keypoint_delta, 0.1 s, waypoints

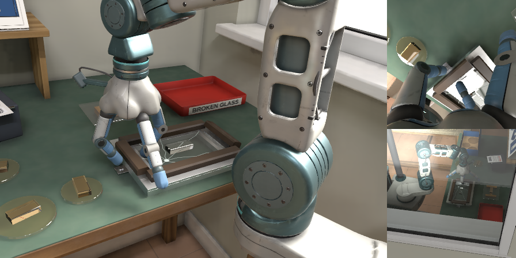R -90 368 569, 0 100 0, 84 0 54, 36, tips 0 -28 157, 123 0 139, 0 28 157, -123 0 139. Camera 1203, 4 47 88, 100 -8 0

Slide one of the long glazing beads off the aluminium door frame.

R500493500517500511483500489t500511495i499500502m500483492r502500501
